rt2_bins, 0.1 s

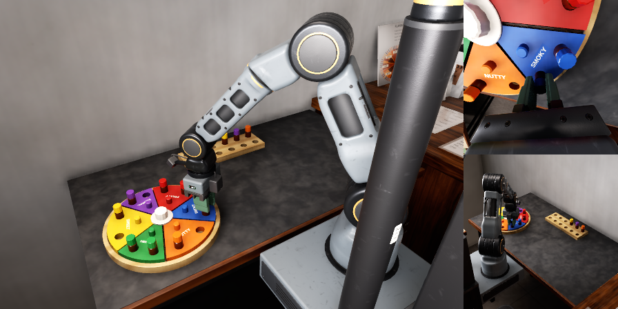R 364 242 64, 0 0 -100, 58 -82 1, 19. Base. Camera -251 493 621, 74 -41 -53, -50 -87 -3

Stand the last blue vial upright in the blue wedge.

0 128 128 128 128 128 128 162 128 128 128
